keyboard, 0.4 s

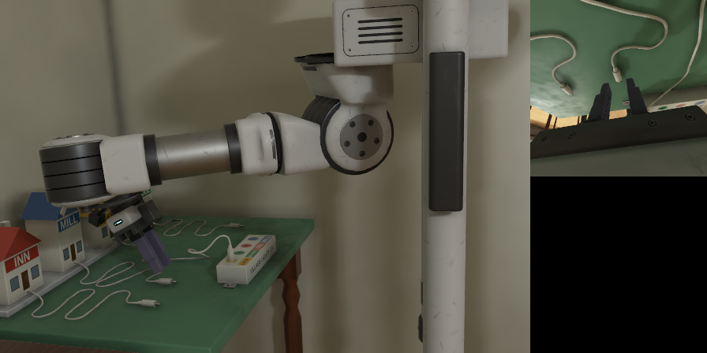R -223 409 1165, 43 90 -11, 24 1 97, 25. Base. Camera 1251, -1 21 98, 100 6 0

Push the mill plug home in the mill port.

> d2 f22 k1 l3
